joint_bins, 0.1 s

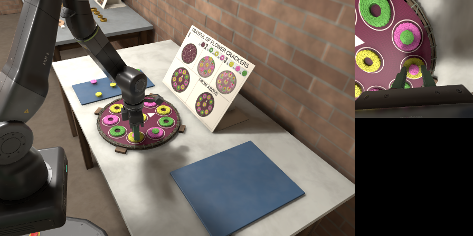R joints -34 42 108 0 29 35, 415 163 36, 0 0 -100, -1 -100 0, 35. Torso joints 465. Base. Camera 331 -606 739, 23 74 -63, 96 -26 4

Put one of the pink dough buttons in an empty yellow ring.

128 128 128 128 128 128 89 128 128 128 128
